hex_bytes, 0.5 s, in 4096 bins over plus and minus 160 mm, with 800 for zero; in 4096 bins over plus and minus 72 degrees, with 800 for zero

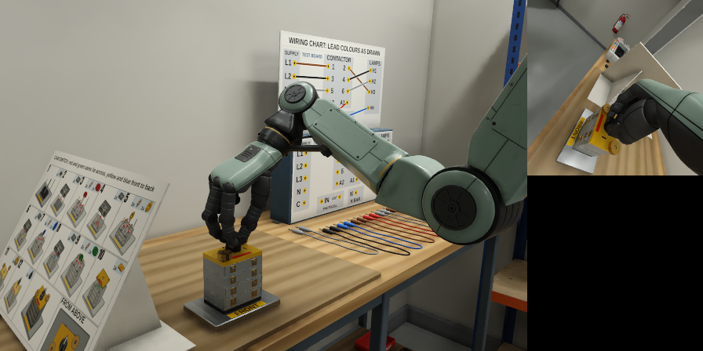R -43 244 722, -12 99 6, -80 -6 -60, 10, tips 19 43 148, 31 70 150, 8 74 150, -13 52 67. Base. Camera 399, 0 19 98, 100 -2 0

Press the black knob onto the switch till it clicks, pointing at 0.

807801843800800800FFF800800800800800800800800800800800800800800800
